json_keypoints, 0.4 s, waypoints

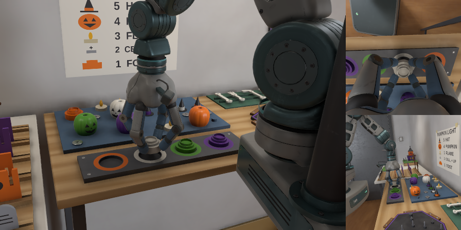R 282 339 47, 0 0 -100, 59 81 0, 44, tips 0 -31 156, 31 0 158, 0 32 157, -32 0 157. Camera -353 440 377, 90 -21 -38, -21 -98 4
{"arm": {"points": [282.1, 339.3, 167.4, 263.2, 313.2, 47.4, 300.6, 365.1, 47.3], "thumb": [0.0, -30.7, 156.4], "index": [30.8, 0.0, 157.5], "middle": [0.0, 32.3, 156.9], "ring": [-32.1, 0.0, 157.1]}}

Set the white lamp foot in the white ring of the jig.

{"arm": {"points": [282.1, 339.9, 153.7, 267.5, 319.6, 33.7, 296.4, 359.6, 33.6], "thumb": [0.0, -20.3, 152.6], "index": [12.1, 0.0, 150.1], "middle": [0.0, 15.7, 150.4], "ring": [-14.4, 0.0, 149.9]}}
